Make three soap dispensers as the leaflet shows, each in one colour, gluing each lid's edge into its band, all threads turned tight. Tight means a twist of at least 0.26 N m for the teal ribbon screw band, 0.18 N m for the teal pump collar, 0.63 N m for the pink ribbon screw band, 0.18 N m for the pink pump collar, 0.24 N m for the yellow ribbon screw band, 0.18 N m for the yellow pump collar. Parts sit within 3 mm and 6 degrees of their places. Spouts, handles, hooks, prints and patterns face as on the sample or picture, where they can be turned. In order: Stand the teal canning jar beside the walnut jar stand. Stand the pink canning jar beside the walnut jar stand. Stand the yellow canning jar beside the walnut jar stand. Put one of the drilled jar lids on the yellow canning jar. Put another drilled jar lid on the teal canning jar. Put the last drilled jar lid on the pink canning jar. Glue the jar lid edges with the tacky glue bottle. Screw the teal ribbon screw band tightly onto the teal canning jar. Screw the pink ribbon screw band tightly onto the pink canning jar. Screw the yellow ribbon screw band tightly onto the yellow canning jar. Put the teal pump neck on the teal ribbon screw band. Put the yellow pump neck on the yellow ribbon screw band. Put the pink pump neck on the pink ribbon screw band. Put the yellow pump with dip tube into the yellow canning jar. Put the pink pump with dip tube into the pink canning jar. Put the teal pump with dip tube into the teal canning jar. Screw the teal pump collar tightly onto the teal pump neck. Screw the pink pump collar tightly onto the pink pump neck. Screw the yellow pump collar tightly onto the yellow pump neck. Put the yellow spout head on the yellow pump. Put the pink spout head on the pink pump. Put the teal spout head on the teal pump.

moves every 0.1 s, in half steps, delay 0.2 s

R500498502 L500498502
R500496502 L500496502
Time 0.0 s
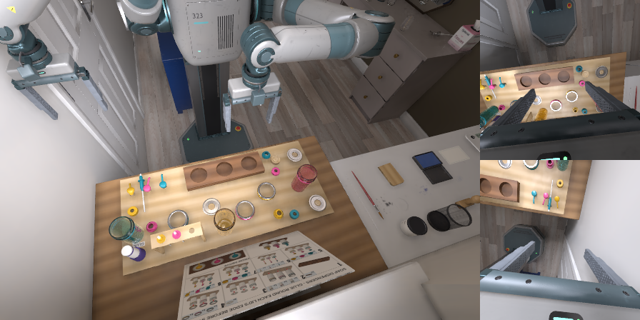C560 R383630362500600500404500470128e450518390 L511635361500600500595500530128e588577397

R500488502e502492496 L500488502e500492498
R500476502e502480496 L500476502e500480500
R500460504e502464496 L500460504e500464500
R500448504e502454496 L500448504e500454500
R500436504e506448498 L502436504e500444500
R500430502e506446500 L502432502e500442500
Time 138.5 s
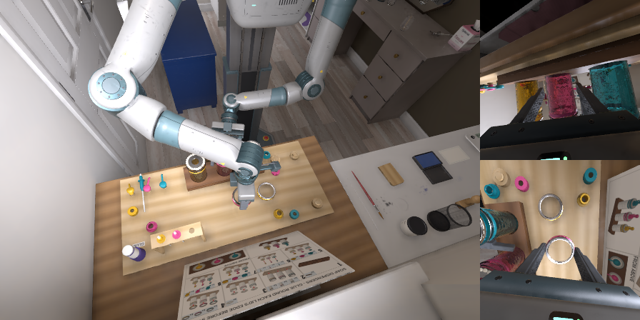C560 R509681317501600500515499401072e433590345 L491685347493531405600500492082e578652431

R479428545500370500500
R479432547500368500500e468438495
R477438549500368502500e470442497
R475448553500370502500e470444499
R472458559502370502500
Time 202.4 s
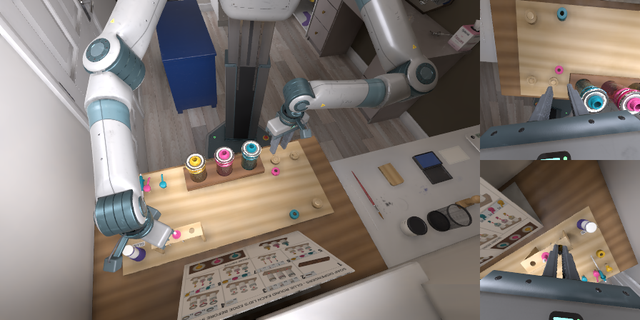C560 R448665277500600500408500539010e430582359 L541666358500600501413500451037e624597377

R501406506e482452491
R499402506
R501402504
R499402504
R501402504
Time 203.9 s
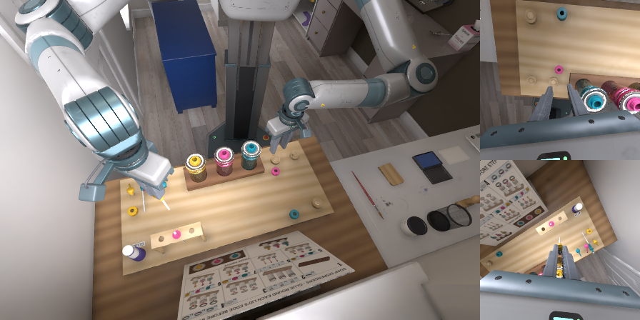C560 R454624299499600499408500539010e404567366 L541666358500600501413500451037e624597377

R542494644
R540496645
R537496637e472510524
R534498624
R528502596
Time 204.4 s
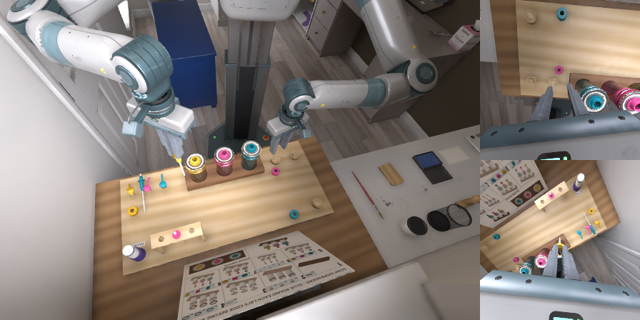C560 R462623327499600499408500539010e394570374 L541666358500600501413500451037e624597377

R520514565
R512518536
R506516517
hold
hold
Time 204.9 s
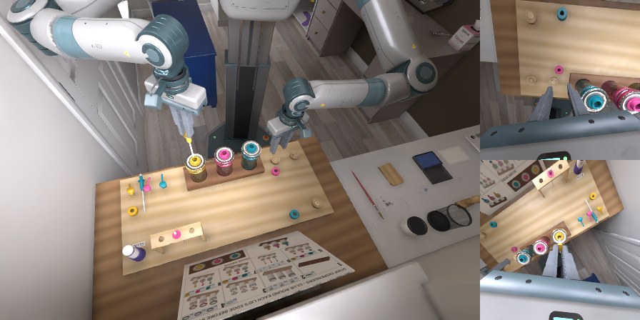C560 R466625342500600500408500539010e390572377 L541666358500600501413500451037e624597377

hold
hold
R502508502
R504520499
R504538499
R504552499
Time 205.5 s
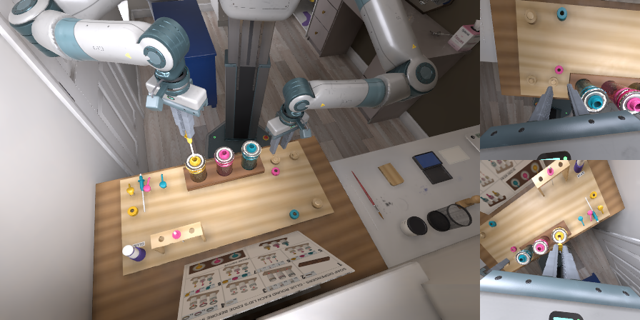C560 R466626342500600500408500539010e390573378 L541666358500600501413500451037e624597377

R502572502
R500586502
R501594504
R501594504
R501582504
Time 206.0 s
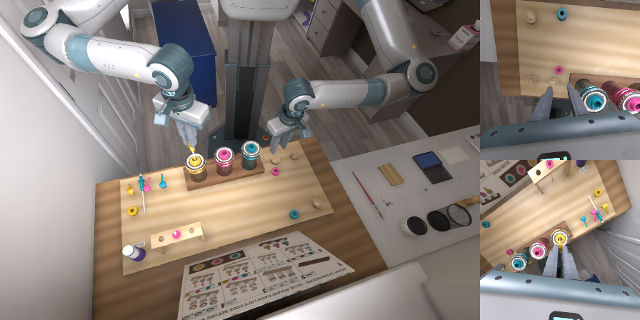C560 R466639342500600500408500539010e391579379 L541666358500600501413500451037e624597377

R500568502
R500556502e504522507
R502548502
R500542502
R501538504
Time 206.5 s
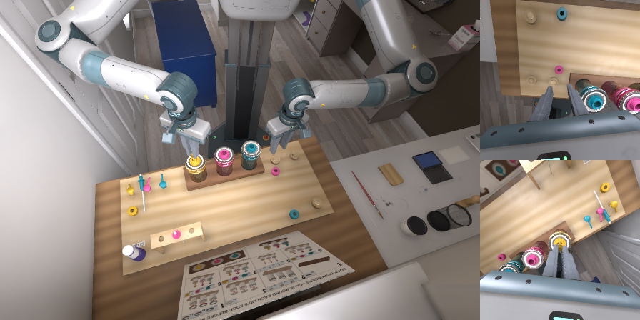C560 R466655342500600500408500539010e391587382 L541666358500600501413500451037e624597377

R501524504
R502512502
R502502502
hold
hold
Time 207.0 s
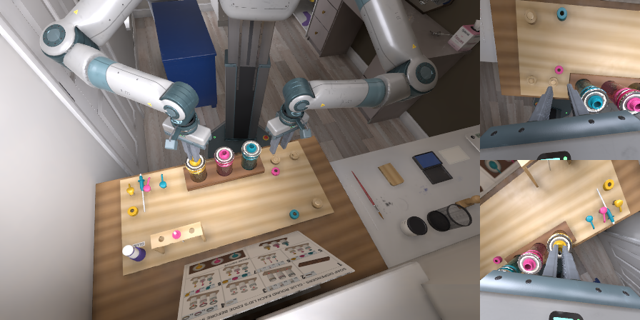C560 R466661342500600500408500539010e392589383 L541666358500600501413500451037e624597377

R502500502500500498521
hold
hold
hold
R501490504
R500478502
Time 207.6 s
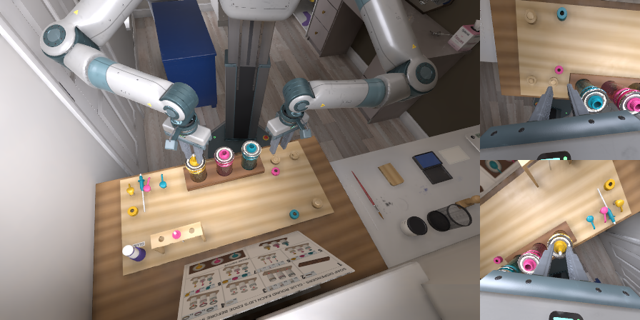C560 R467661342500600500408500539031e392590383 L541666358500600501413500451037e624597377

R498466492
R496454472
R495458444
R490470410
R487486386
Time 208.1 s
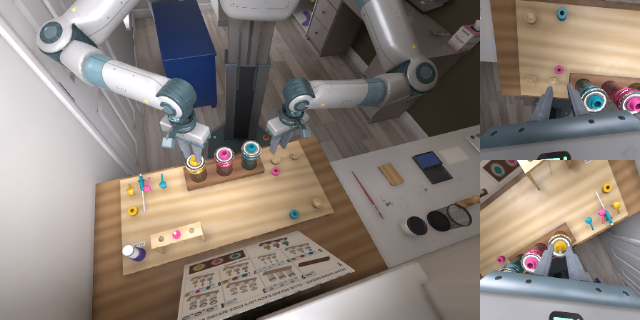C560 R466656340501600500408501539031e392588382 L541666358500600501413500451037e624597377

R485492370
R484496364e559480449
R482496363
R482498363
R484498362
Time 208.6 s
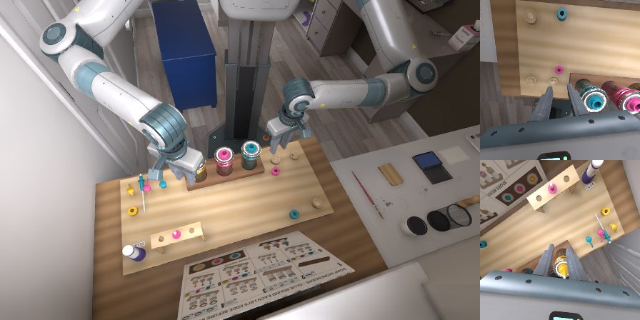C560 R463653316501600501408500539031e399584375 L541666358500600501413501451037e624597377

R484498364
R483498371
R486498391
R489496418
R494496450
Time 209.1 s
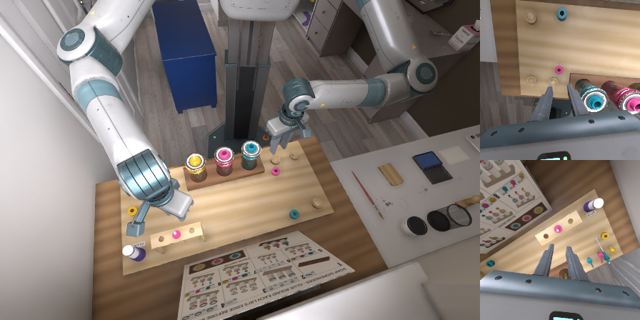C560 R460653289501600501408501539031e416580364 L541666358500600501413500451037e624597377

R495496476
hold
hold
hold
R500498502
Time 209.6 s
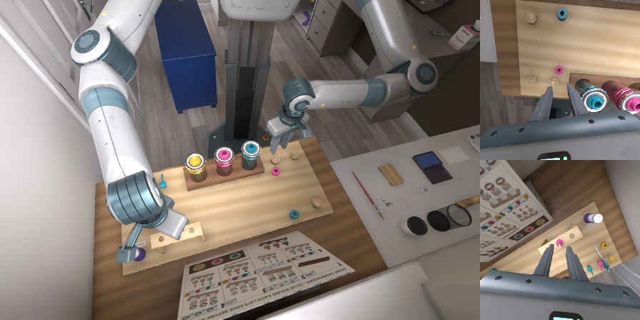C560 R459653280501600500408501539031e426578359 L541666358500600501413500451037e624597377

R502500502
R502512502
R503528504
R503550504
R501562504
R501558504
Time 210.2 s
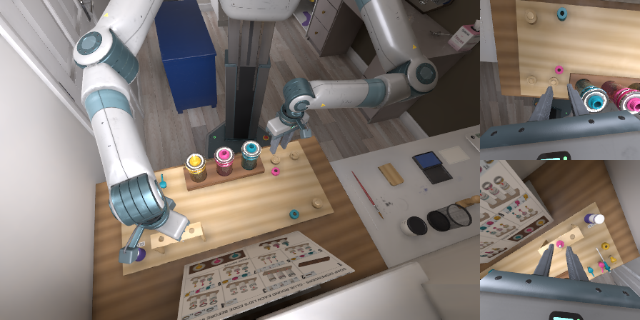C560 R459656280501600500408501539031e427579359 L541666358500600501413500451037e624597377

R501546504
R501526504
hold
hold
hold
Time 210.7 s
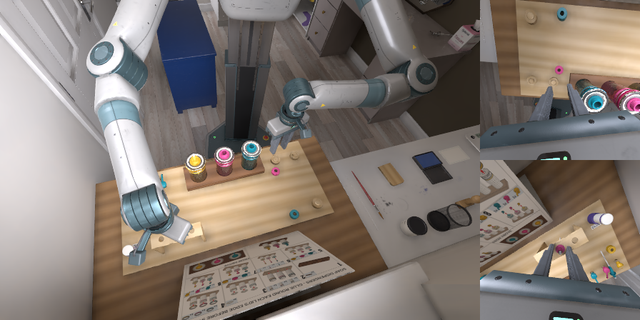C560 R459666280501600500408500539031e430584360 L541666358500600501413500451037e624597377

R501498504500500500468
hold
hold
hold
hold
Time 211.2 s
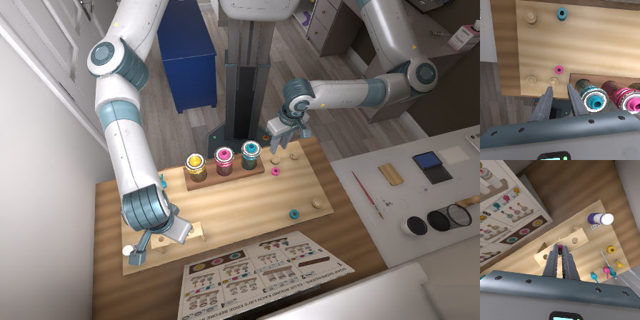C560 R459666280501600500408501539010e431584360 L541666358500600501413500451037e624597377

hold
R501496504e511490494
R501484504e505486495
R501470504
R500444502
R499426504
R499412504
R501406504
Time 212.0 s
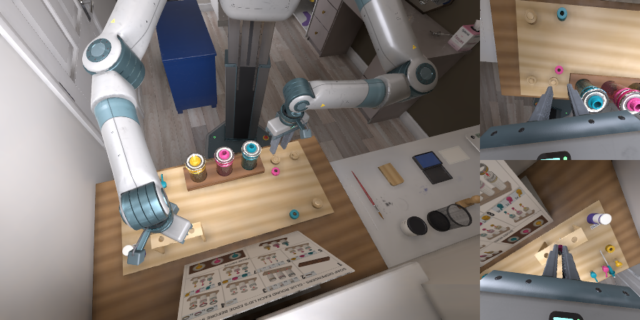C560 R459663280500600500408500539010e429582359 L541666358500600501413500451037e624597377

R501404504
R501404504
R501404504
R501404504e498450490
R504406509e494450493
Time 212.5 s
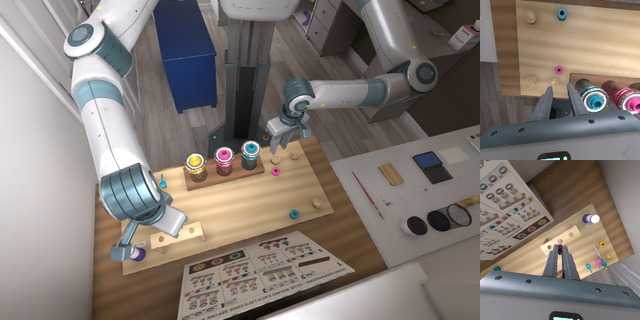C560 R459645280501600500408501539010e424574359 L541666358500600501413500451037e624597377

R508414521
R522434549
R536456576
R546476605
R556488621
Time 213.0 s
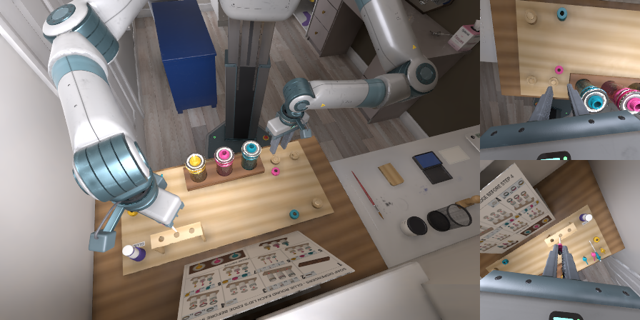C560 R460628282500600500408501539010e420565358 L541666358500600501413500451037e624597377

R558492631e458520523
R562494632
R562494634
R562496634
R562496634e491514508
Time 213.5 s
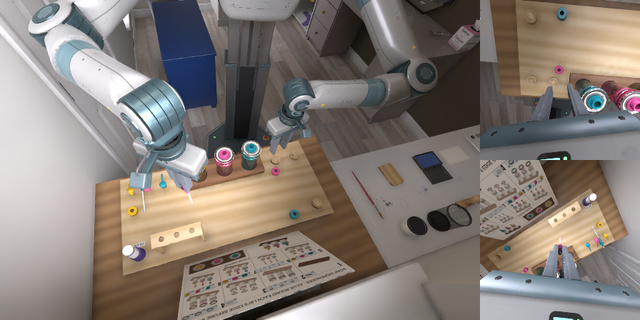C560 R470624304500600499408501539010e410569364 L541666358500600501413500451037e624597377

R562496632e496492501
R562494632e503484495
R562494632
R556498621
R550500604e520500490
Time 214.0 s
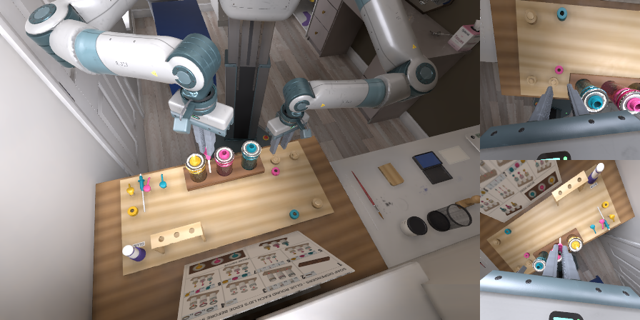C560 R483623330500600499408501539010e406570366 L541666358500600501413500451037e624597377

R535510572e516492490
R521518545e509490494
R509516523e504492497
hold
hold
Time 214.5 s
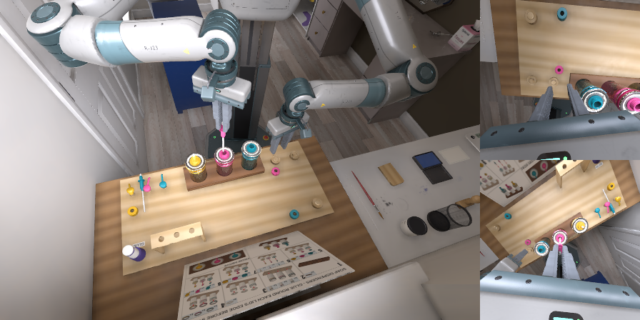C560 R491625348500600500408500539010e409569364 L541666358500600501413500451037e624597377

R501500504
hold
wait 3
R500500500
hold
hold
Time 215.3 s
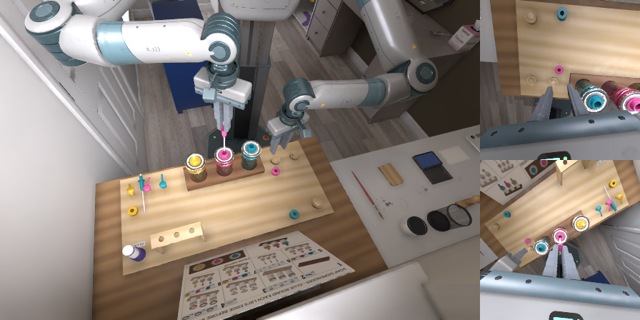C560 R492626349501600500408500539010e409568364 L541666358500600501413500451037e624597377

hold
R499508504
R499520506
R499538506
R501554506
R501572504
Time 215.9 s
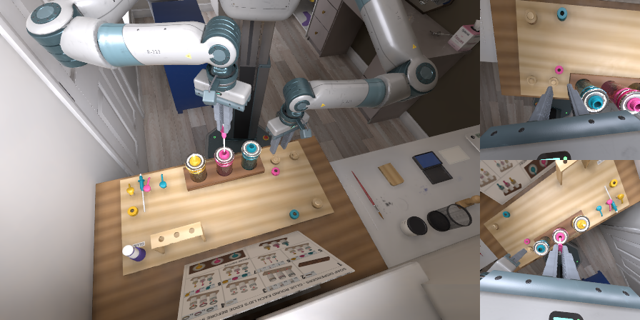C560 R492628349501600500408500539010e408569364 L541666358500600501413500451037e624597377

R501586504
R500594502
R498592502
R500580502
R500566502
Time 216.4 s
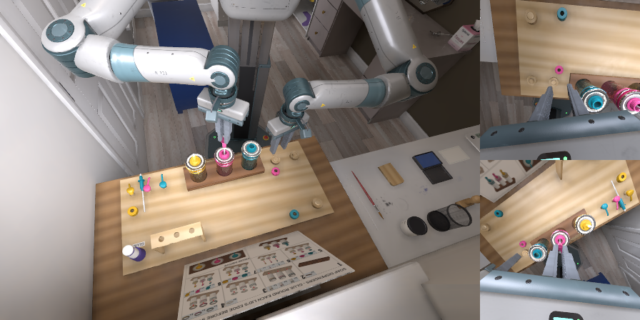C560 R492644349500600500408500539010e409577367 L541666358500600501413500451037e624597377

R500554502
R501548504e505522505
R501542504e505516503
R500536502
R498524502
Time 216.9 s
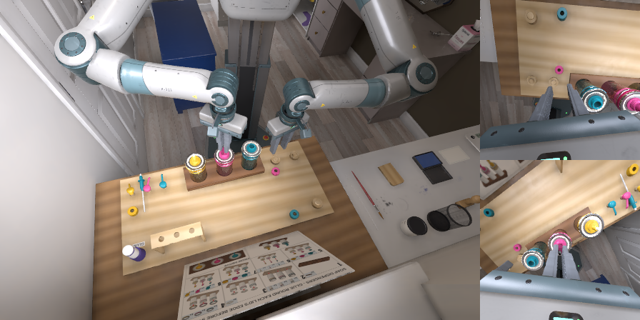C560 R492657350500600500408500539010e409585369 L541666358500600501413500451037e624597377

hold
hold
hold
R500500502500500502521 L500488502
R500498502 L500476502
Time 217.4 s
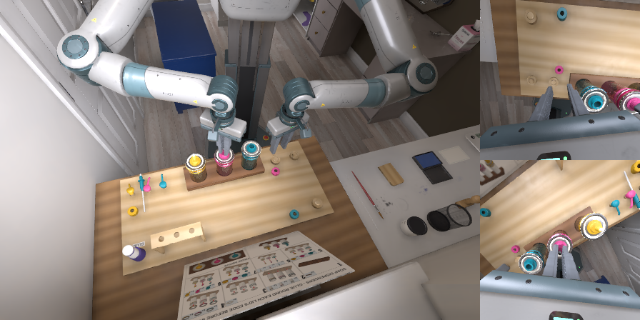C560 R492661350501600500408501539010e409587370 L541666358500600501413500451037e624597377

R500488502 L500450502
R500470502 L500430502
R500444502 L500414502
R501424504 L500412502
R500424502 L500426502
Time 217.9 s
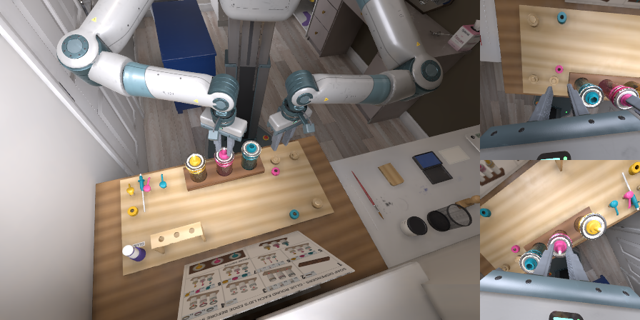C560 R492659349500600500408500539031e409586369 L541659358500600500413500451037e624594375

R500440502 L500446502
R500464502 L501468504
hold
R500492502
hold
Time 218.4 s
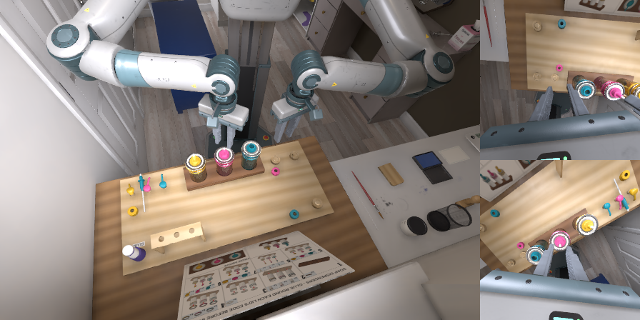C560 R492647349500600500408500539031e409580367 L541647358500600500413500451037e624587372

hold
hold
B496501500
B484503500
B471506500
B466507500
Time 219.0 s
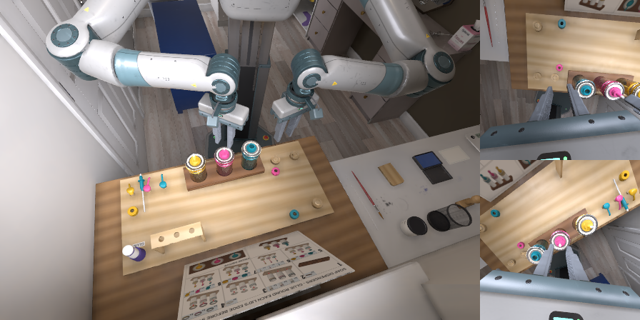C560 R492646350500600500408500539031e409580367 L541646358500600501413500451037e624587372

B473505500
hold
hold
R496510480502502500500
hold
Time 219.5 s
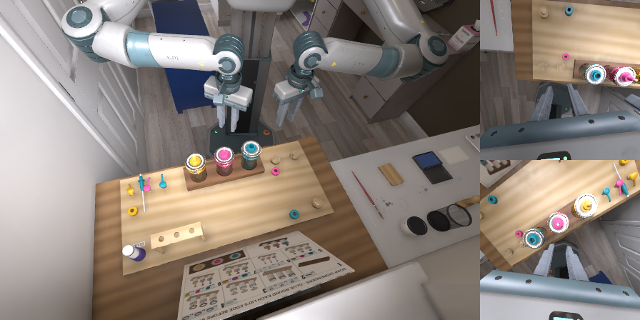C560 R495645366500600499408500539031e411580380 L544645374500600499413500451037e627587385

hold
hold
hold
hold
R499502496
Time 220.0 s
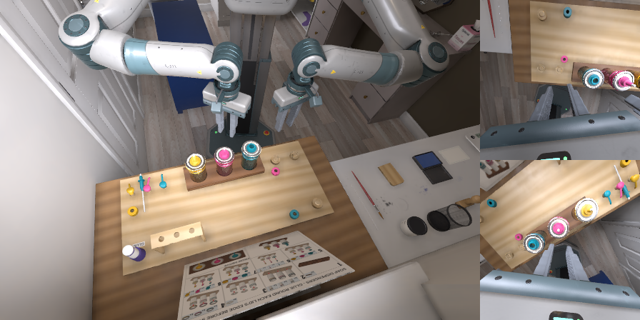C560 R494646362500600500408500540031e411580379 L543646370500600501413500451037e626587384

hold
hold
hold
hold
Re502508502
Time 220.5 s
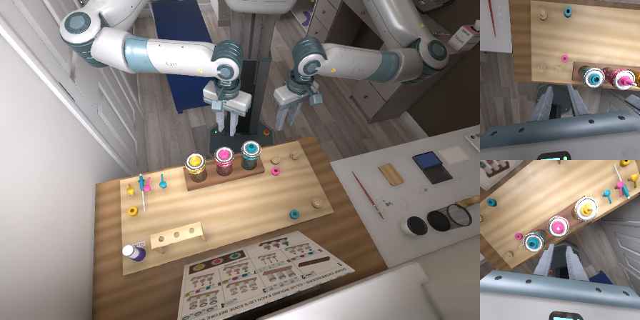C560 R494647362500600500408500540031e411580380 L543647370500600501413501451037e626587385

Re506532509
Re510556516
Re515574521
Re519580525
Re524582528
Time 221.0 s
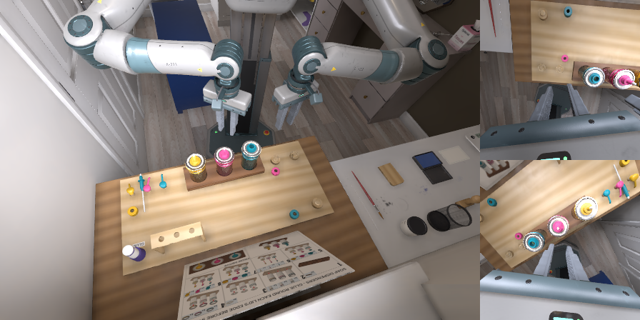C560 R494646362500600500408500540031e411584381 L543646370500600501413500451037e626587385

Re526582529
Re531580530
Re528564525
hold
hold
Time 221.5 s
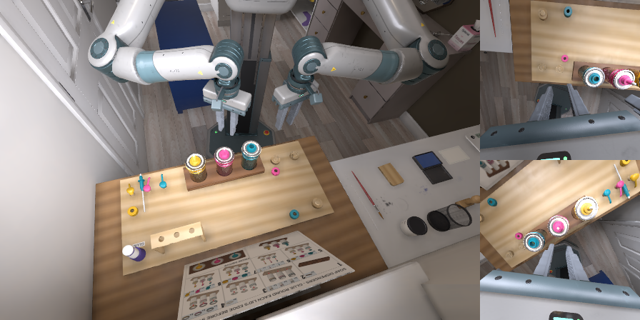C560 R494646362500600500408500540031e415600386 L543646370500600501413500451037e626587385

hold
hold
R492498500498490500500e487484495
R481498498496478499500e466460493
R458498492494452499500e433428493
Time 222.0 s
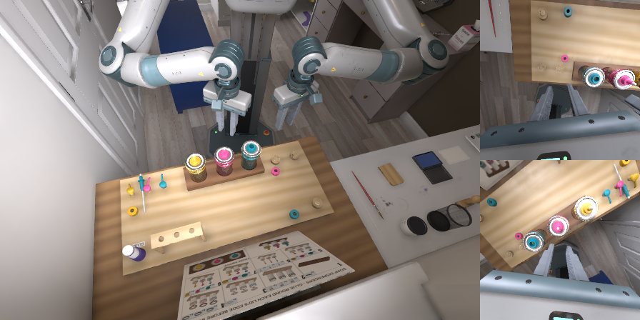C560 R494646362500600500408500540031e417605388 L543646370500600501413500451037e626587385

R436498489489430498500e412422508
R415500485488406500500
R403506483484390501500
R398512482482380504500
R398522480479376506500
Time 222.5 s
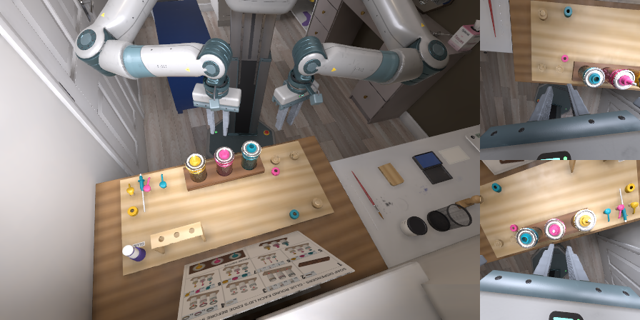C560 R485647360501600495400501507031e405593389 L543646370500600501413500451037e626587385

R402530481480378510500
R407538483478382513500
R411544484477382517500
R410550482475380519500
R408554482474378522500
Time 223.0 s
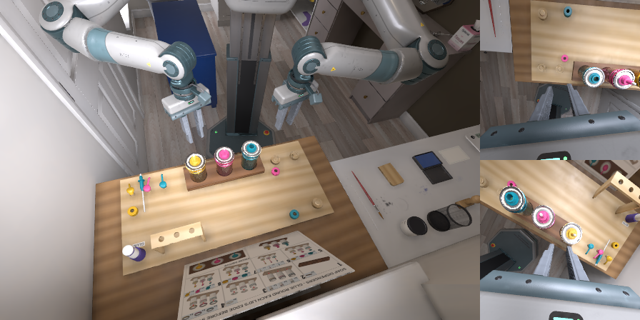C560 R465651356505599485427493432031e385585402 L543646370500600501413500451037e626587385

R407556483475378526500
R407556483473378528500
R407554483472378530500
R406554481470380533500
R408554482469380537500
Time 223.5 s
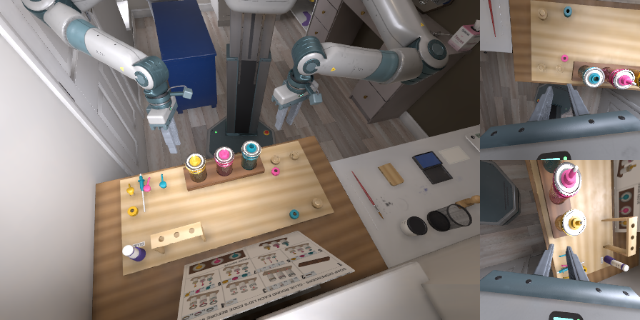C560 R447662352509596474503473404031e372580416 L543646370500600501413500451037e626587385

R408554482469382539500
R408554482468382543500
R407554483469384545500
R407554484467386548500
R413550485467394548500e491486514
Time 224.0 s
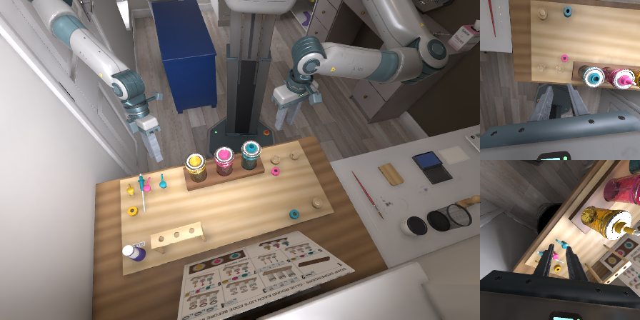C560 R428674348512592463577468446031e365576427 L543646370500600501413500451037e626587385

R420546486470404545500
R438534488475426536500
R458524492483446526500
R477512497489468517500
hold
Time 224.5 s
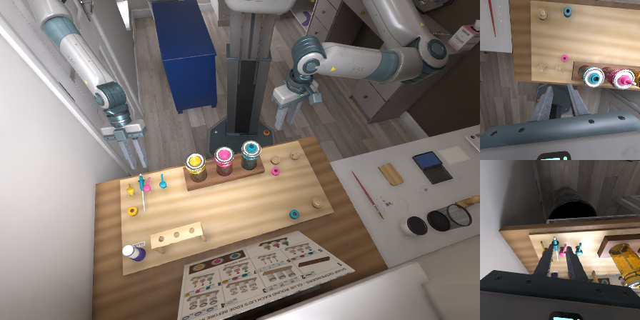C560 R411684344515587453598492516031e363573431 L543646370500600501413500451037e626587385

hold
hold
hold
R504498497502502500489
R508500490504502501500
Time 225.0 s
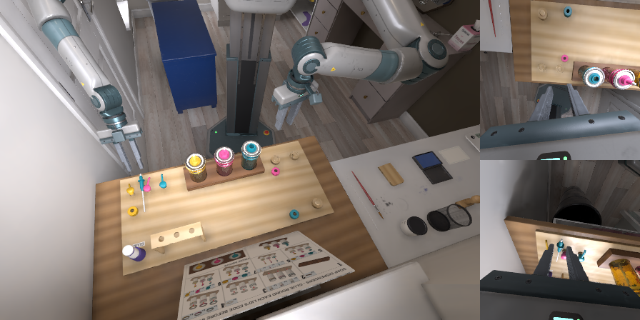C560 R408686343515586451595500530031e362572431 L543646370500600501413500451037e627587385

R511500485
R513500483505502503500
hold
R507496494502500502500
hold
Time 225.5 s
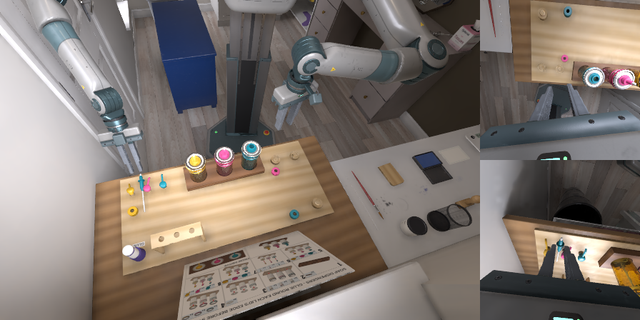C560 R409687341514587453596500529020e364573428 L543646370500600501413501451037e626587385

hold
hold
hold
R502506500498500498500
R504516497
R504534491494500499500
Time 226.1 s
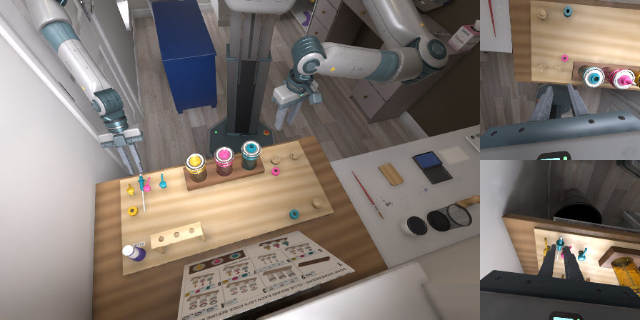C560 R409687340514588454596500529020e364573427 L543646370500600501413500451037e626587385

R507546486494502499500
R507550484494502499500
R507546486
R506536491
R507526493
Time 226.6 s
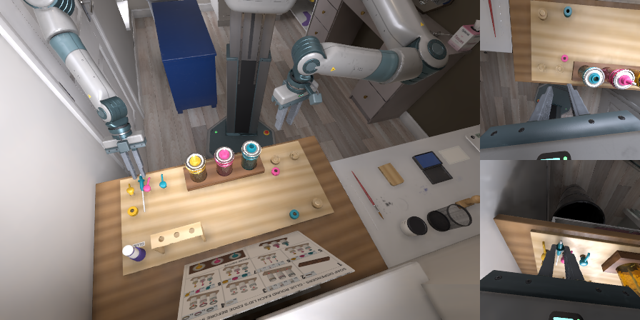C560 R410694338515586451596500528020e367578425 L543646370500600501413500451037e626587385

R503518495500500500497
hold
hold
hold
hold
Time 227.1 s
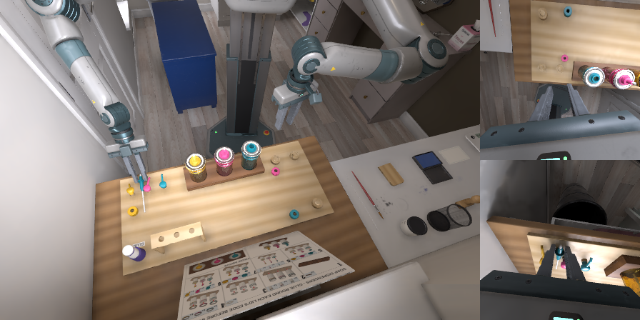C560 R411698337515585450596500528024e369582423 L543646371500600501413500451037e626587385

hold
R502504500500500500490
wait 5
R502496502
R502484502
R506458501501506496500
R511424502503514487500
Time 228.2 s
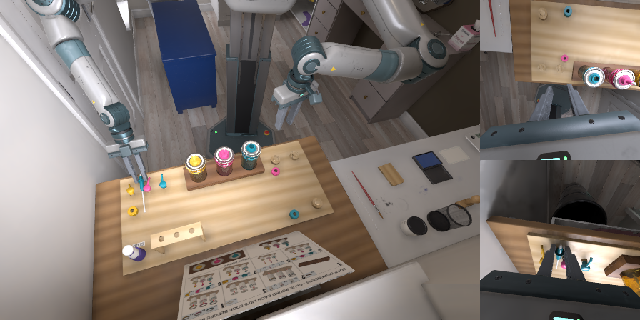C560 R411698337515585450596500528023e369582423 L543646370500600501413500451037e626587385

R517392505505526476500
R522372510507534466500
R526360509510540459500
R528356508512542457500
R530354506513544456500
